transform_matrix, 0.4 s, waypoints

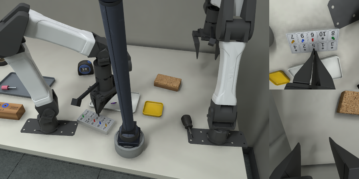R 397 -295 122, 0 1 -100, 1 100 1, 75. L 110 127 47, 0 0 -100, 63 78 0, 3. Camera -466 -58 647, 76 7 -64, 8 -100 0
right matrix: -1.000 0.006 -0.005 0.397 0.006 1.000 0.014 -0.295 0.005 0.014 -1.000 0.122; gripper: 0.075
left matrix: -0.780 0.626 0.000 0.110 0.626 0.780 -0.001 0.127 -0.001 -0.001 -1.000 0.047; gripper: 0.003

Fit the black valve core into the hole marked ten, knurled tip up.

right matrix: -1.000 0.005 -0.005 0.397 0.005 1.000 0.014 -0.295 0.005 0.014 -1.000 0.122
left matrix: -0.777 0.629 0.005 0.103 0.629 0.777 -0.009 0.140 -0.009 -0.004 -1.000 0.070; gripper: 0.000
